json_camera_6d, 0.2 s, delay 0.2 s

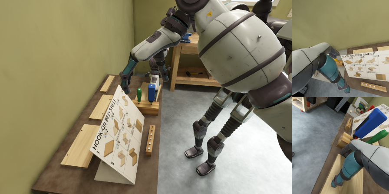R 69 -10 1108, 2 69 73, -24 71 -67, 110, tips 21 -7 153, 30 123 155, 6 123 154. L 2 -52 477, -1 78 63, 92 -24 31, 119, tips 22 14 152, 30 -130 154, 6 -130 154. Base. Camera 727, 1 -78 -62
{"right": {"position": [0.069, -0.010, 1.108], "rotation": [0.972, 0.159, -0.175, -0.236, 0.709, -0.665], "gripper": 0.110, "thumb": [0.021, -0.007, 0.153], "index": [0.030, 0.123, 0.155], "middle": [0.006, 0.123, 0.154]}, "left": {"position": [0.002, -0.052, 0.477], "rotation": [-0.395, -0.579, 0.713, 0.919, -0.240, 0.314], "gripper": 0.119, "thumb": [0.022, 0.014, 0.152], "index": [0.030, -0.130, 0.154], "middle": [0.006, -0.130, 0.154]}, "base": [0.000, 0.000, 0.000]}

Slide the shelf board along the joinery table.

{"right": {"position": [0.071, -0.001, 1.119], "rotation": [0.974, 0.155, -0.168, -0.228, 0.709, -0.667], "gripper": 0.111, "thumb": [0.021, -0.007, 0.153], "index": [0.030, 0.124, 0.155], "middle": [0.006, 0.124, 0.154]}, "left": {"position": [0.002, -0.052, 0.477], "rotation": [-0.395, -0.579, 0.713, 0.919, -0.240, 0.314], "gripper": 0.119, "thumb": [0.022, 0.014, 0.152], "index": [0.030, -0.130, 0.154], "middle": [0.006, -0.130, 0.154]}, "base": [0.000, 0.000, 0.000]}
